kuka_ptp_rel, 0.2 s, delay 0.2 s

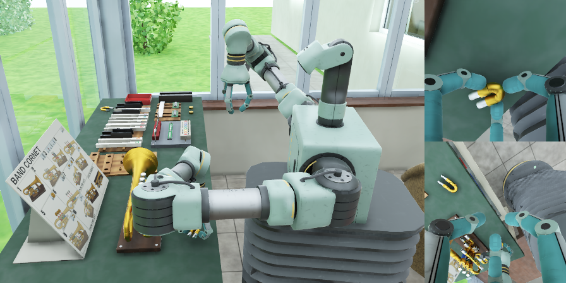R joints 127 60 -78 127 -103 144 72, 280 -278 317, 0 0 -100, -63 78 0, 31, tips 0 -24 147, 21 12 147, -20 12 147. L joints 92 18 -100 121 -123 97 -33, 369 28 28, 0 0 -100, -27 -96 0, 29, tips 0 20 130, 21 -10 131, -22 -10 131. Torso joints 261. Base. Camera 224 880 735, 10 -90 -43, -99 -11 0

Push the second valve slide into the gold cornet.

R: GRIP(32.0)
L: PTP_REL {A1 2.60, A2 -2.32, A3 -1.15, A4 -4.86, A5 3.92, A6 -1.88, A7 -18.55}
L: GRIP(14.1)
